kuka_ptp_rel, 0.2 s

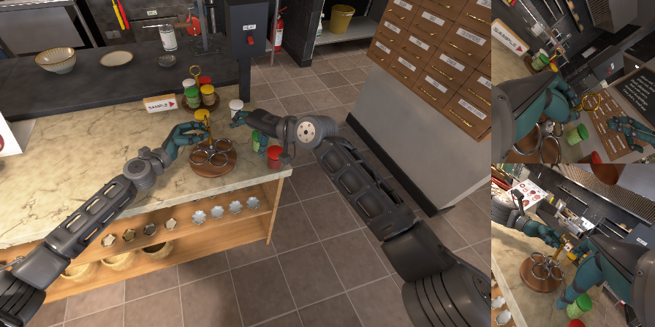R joints 70 6 -63 58 87 -41 -30, 681 142 157, 19 39 -90, 39 81 44, 96, tips 15 -12 123, 24 105 124, 6 106 125, -10 40 66. L joints 23 45 -27 86 134 -6 5, 695 283 136, 51 -86 0, -86 -51 -1, 10, tips 14 -34 124, 24 -58 125, 6 -59 125, -11 -43 55. Torso joints 331. Head 16 52. Camera 233 21 627, 60 17 -78, 27 -96 0

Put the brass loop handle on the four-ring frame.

R: PTP_REL {A1 0.02, A2 -0.09, A3 0.02, A4 -0.12, A5 0.02, A6 0.01, A7 -0.06}
L: PTP_REL {A1 3.37, A2 4.11, A3 -6.25, A4 0.92, A5 1.14, A6 2.79, A7 4.00}
L: GRIP(0.0)
